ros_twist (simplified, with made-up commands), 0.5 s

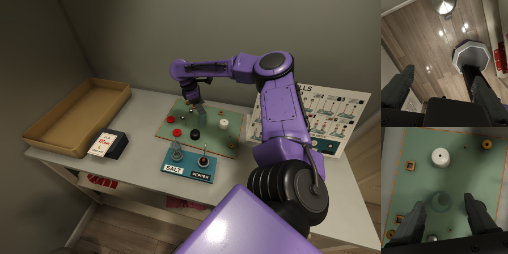R 496 -492 148, -29 -31 -91, -74 67 1, 61. L 364 433 458, 0 0 -100, 0 -100 0, 94. Base. Head -43 50. Camera 106 -54 683, 47 -44 -76, -69 -73 0

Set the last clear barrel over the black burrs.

right_twist: {linear: {x: 0.000, y: -0.003, z: -0.015}, angular: {x: 0.00, y: 0.00, z: 0.00}}
right_gripper: {position: 0.061}
left_twist: {linear: {x: 0.000, y: 0.000, z: 0.000}, angular: {x: 0.00, y: 0.00, z: 0.00}}
left_gripper: {position: 0.094}
cmd_vel: {linear: {x: 0.000, y: 0.000}, angular: {z: 0.000}}
head: {pan: 0.00, tilt: 0.00}
